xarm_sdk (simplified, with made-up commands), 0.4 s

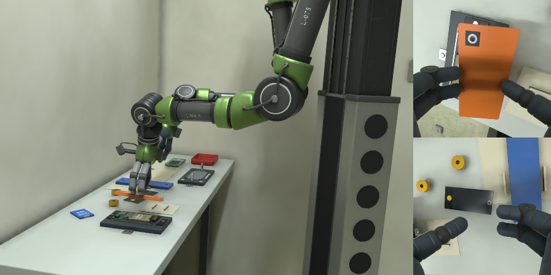R 433 -214 108, 34 1 -94, -36 -92 -14, 32, tips 0 -25 129, 12 24 131, -12 24 131. L 471 5 64, 15 28 -95, -17 -94 -30, 45, tips 0 30 129, 12 -31 132, -12 -31 132. Base. Camera 442 1075 410, -13 -98 -17, -99 13 5
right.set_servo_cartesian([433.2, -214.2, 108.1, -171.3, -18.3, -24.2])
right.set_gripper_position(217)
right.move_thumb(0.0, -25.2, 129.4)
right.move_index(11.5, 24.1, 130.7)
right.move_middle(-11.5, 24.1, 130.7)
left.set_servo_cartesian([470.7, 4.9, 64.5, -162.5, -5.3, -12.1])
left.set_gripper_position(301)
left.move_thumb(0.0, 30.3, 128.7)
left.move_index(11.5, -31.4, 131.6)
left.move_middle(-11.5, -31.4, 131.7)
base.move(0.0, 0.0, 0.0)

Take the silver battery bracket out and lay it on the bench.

right.set_servo_cartesian([446.5, -159.5, 104.1, -170.8, -16.4, -23.9])
right.set_gripper_position(216)
right.move_thumb(0.0, -25.4, 129.5)
right.move_index(11.5, 24.0, 131.0)
right.move_middle(-11.5, 24.0, 131.0)
left.set_servo_cartesian([480.2, 36.1, 90.8, -175.9, -19.4, -13.5])
left.set_gripper_position(197)
left.move_thumb(0.0, 8.5, 116.7)
left.move_index(11.5, -12.4, 123.1)
left.move_middle(-11.5, -12.4, 123.1)
base.move(0.2, 0.0, 0.0)
